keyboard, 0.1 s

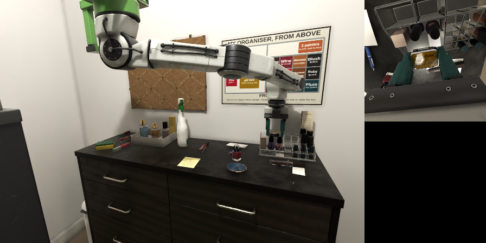R 416 256 818, 0 100 -1, 91 0 -42, 48. Base. Camera 361, -1 22 98, 100 5 0

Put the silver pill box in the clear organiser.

> a1 f1 s1 x7
